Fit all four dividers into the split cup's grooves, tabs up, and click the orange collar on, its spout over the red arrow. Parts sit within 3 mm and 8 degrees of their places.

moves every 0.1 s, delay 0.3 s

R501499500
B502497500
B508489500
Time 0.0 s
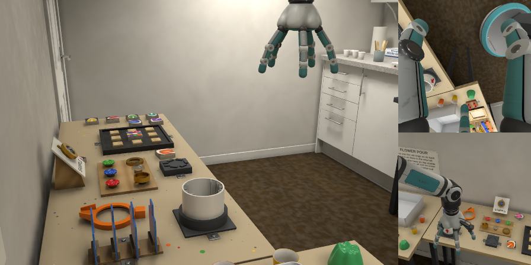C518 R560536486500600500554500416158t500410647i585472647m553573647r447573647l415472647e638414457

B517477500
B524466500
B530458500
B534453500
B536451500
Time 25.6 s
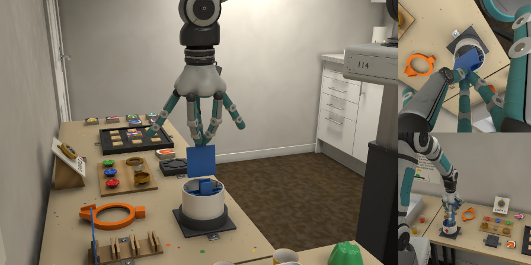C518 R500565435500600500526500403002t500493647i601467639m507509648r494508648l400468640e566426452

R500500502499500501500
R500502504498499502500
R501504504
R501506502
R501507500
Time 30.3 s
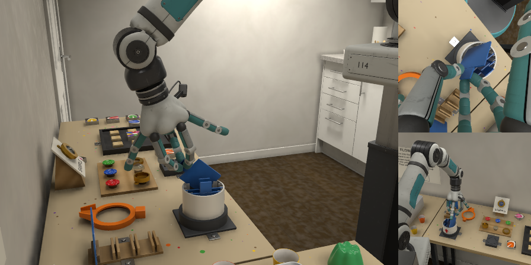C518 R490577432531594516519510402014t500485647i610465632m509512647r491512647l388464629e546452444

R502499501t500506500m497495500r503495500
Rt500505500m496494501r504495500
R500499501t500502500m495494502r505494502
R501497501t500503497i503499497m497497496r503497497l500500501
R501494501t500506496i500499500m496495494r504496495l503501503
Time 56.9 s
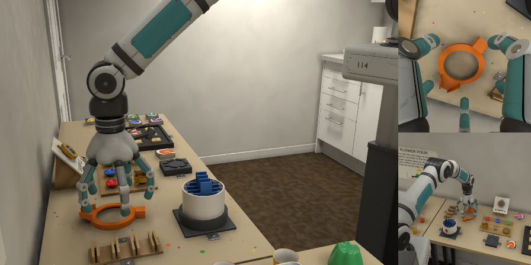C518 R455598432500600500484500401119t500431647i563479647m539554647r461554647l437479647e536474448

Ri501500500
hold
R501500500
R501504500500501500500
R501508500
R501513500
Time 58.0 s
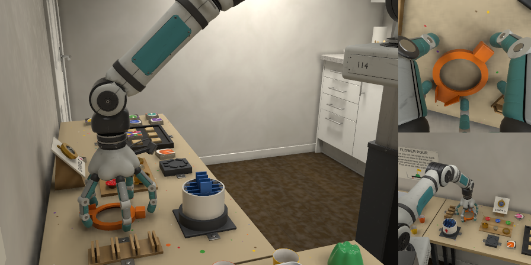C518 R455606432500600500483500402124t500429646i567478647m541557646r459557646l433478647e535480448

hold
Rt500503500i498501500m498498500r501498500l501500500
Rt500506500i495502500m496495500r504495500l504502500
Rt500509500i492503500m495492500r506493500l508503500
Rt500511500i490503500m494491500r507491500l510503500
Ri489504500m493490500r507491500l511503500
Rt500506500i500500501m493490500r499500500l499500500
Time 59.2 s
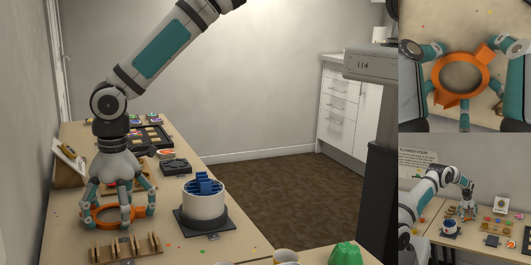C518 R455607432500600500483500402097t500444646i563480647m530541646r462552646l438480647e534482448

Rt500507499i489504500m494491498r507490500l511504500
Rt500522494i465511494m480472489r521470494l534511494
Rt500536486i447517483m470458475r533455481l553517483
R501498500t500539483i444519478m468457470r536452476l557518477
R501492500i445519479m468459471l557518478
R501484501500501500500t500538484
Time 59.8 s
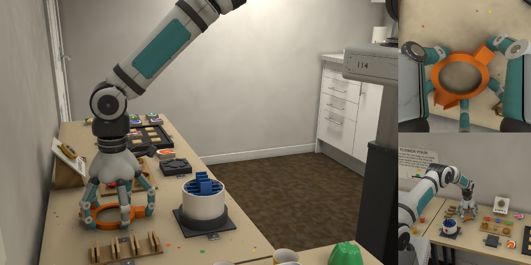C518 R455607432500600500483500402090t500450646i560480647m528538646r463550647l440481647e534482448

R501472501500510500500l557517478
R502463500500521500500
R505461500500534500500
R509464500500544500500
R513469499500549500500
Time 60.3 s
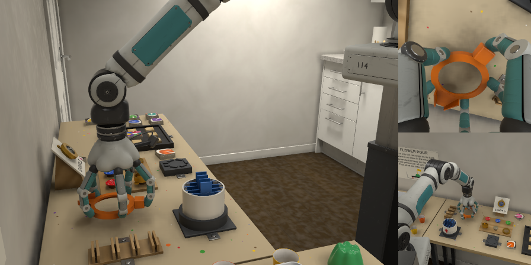C518 R455599432500600500472500404088t500452645i559480647m528537646r464550646l440482646e535476448

R518475498500550500500i446520479m467460471l557516478
R522481498499550500500
R524485499499550500500
R525489499500550499500
R526492498500550499500
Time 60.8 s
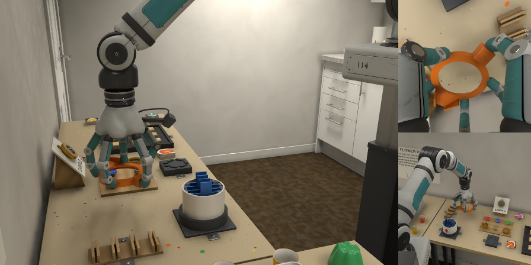C518 R462582431499600500409499458088t500452645i559481647m528537646r463550646l440481646e541459448

R527496498500550500500
R528498498500550500500m467461471
R529499498500550499500
R530499498499550499500
R532499498500550500500
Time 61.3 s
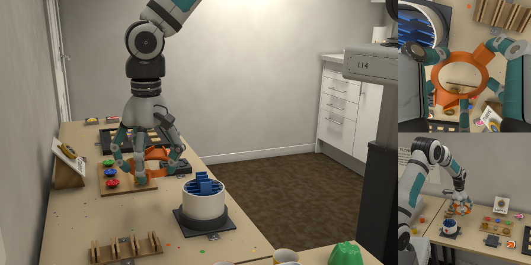C518 R475578430499600500413499549088t500452645i559481647m528537646r463550646l440481646e548447448

R533499498500548500500
R531500498500541500500
R527501498500533500500
R518501499500520500500
R510501500500509499500
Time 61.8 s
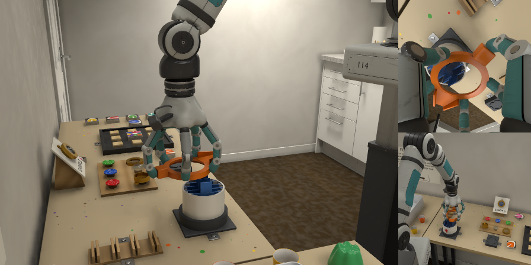C518 R492578429500600500486500599088t500452645i559481647m527538646r463549646l440481646e555438447

hold
R501500500500500500500t500537485m466461471r537454477l557518478
hold
R501499501
hold
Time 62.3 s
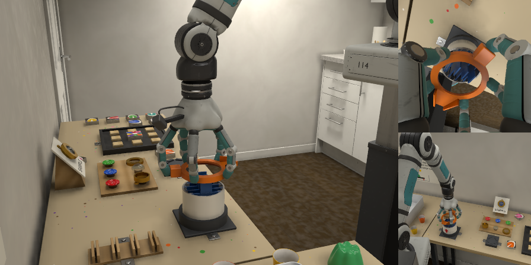C518 R499579429500600500512500599088t500452645i559481647m527538646r463549646l440481646e558435447

hold
hold
R500499501
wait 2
R501499501
hold
R501501501500501500500
R501505502
R500509502
R500512501
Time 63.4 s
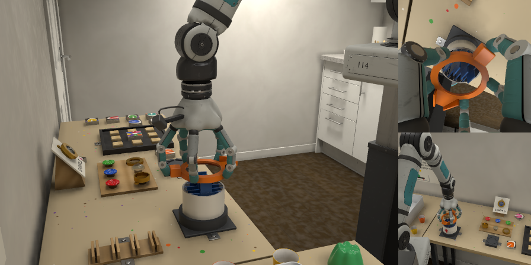C518 R499579429500600500512500599088t500452645i559481647m527538646r463550646l440481646e558435447

R501512500t500536485i447518480m465461471r538455477
R501510500
R501508501
R501507501
R501506501
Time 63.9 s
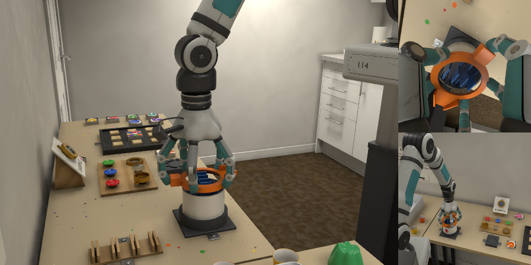C518 R499585429500600500512500599088t500452645i559481647m527538646r463550646l440481646e555438446

R501506501
R501506501r535451475
R501506501
R501509500
R501511500
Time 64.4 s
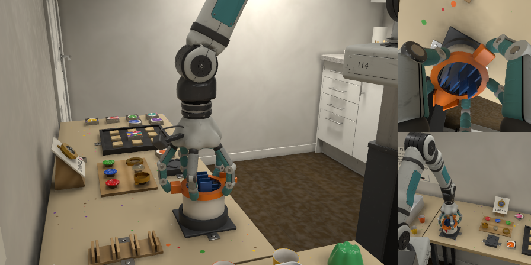C518 R499589429500600500512500599088t500452645i559482647m526538646r466551646l439481646e553441445

R501512501t500536485i445516479m471457472r533451478
R502513501
R502514501
hold
hold
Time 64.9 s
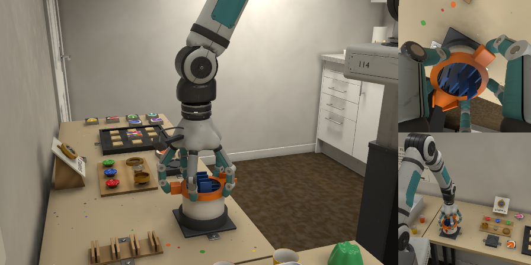C518 R499589429500600500512500599088t500452645i559482646m526538645r465551646l439481646e552442445

hold
R502511501
R502508501
R502504501
R502501501500500500500
R502499501
R502497501
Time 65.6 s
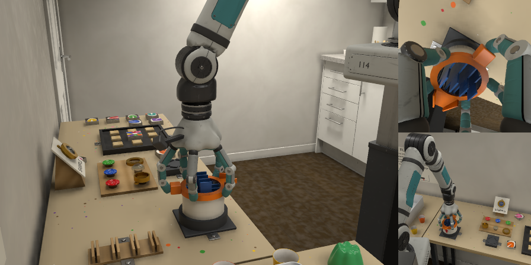C518 R499589429500600500512500599088t500452645i559482646m527538646r466551646l439481646e552442445

hold
R501497501
hold
hold
hold
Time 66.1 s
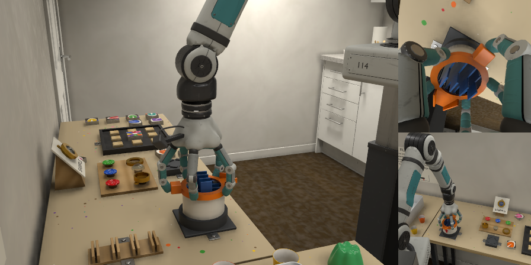C518 R499589429500600500512500599088t500452645i559481646m527537646r466552646l439481646e553441445

Rt500520495i470510495m483477490r518472494l532510495
R501500500t500499500i500500501m500499500r500500501l500500501
Rm500500501r500501500
Ri500500499l499500500
R501494501t500501500i500500499m500499500r500500499
R501488501t500500499m500500499
R501478501t500496500i504499500m502503499r497503500l497499500
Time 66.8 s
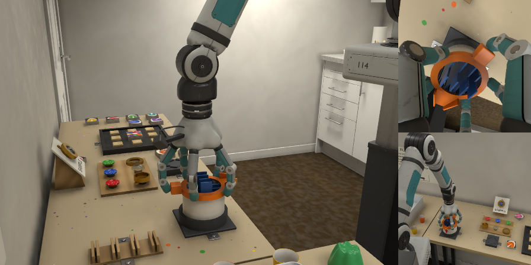C518 R499589429500600500512500599093t500450645i561481647m529540647r465554647l437480647e553441445

R500469501t500486500i508497500m508510499r493505500l492497499
R500460501t500483501i510497500m511515500r492507500l490496499
R501456500t500484501i510496500m511515501r492508500l489496500
R501459500t500490501m508511500
R501466501m504506500r497502500l497498500
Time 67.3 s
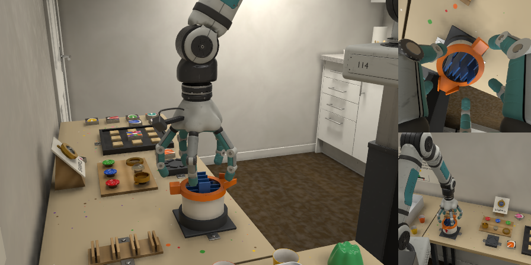C518 R499578430500600500512500599106t500441646i566479647m532545646r461557646l432479647e557435447

R501476501i501500500l501500500
R501484501i499501500r500498500l502500500
R500492500i498501500r501498500l502501500
Ri497501500r502498500l503501500
Ri497501500r502498500l503501500
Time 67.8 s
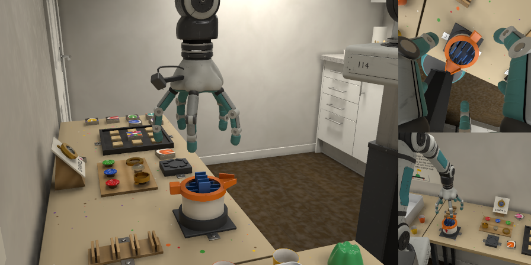C518 R499560429500600500512500599131t500428647i574476647m542558646r455562647l425476647e568425450

Ri497501500r502497500l503501500
Ri497501500l503501500
Rl503501500
Rl503501500
hold
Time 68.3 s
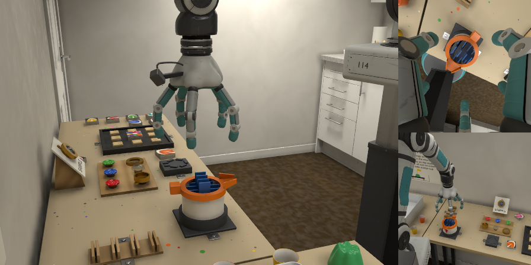C518 R499559429500600500512500599129t500428647i570477647m542558647r457559646l428477647e569425450

R501499501
hold
hold
hold
hold
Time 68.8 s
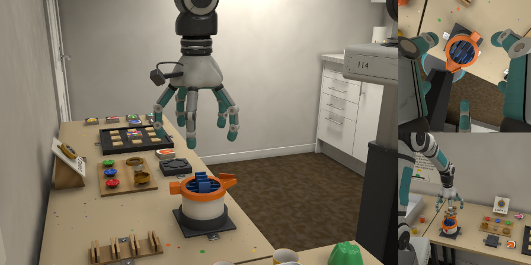C518 R499559429500600500512500599128t500428647i569478647m542558647r457558646l431478646e569425450

done
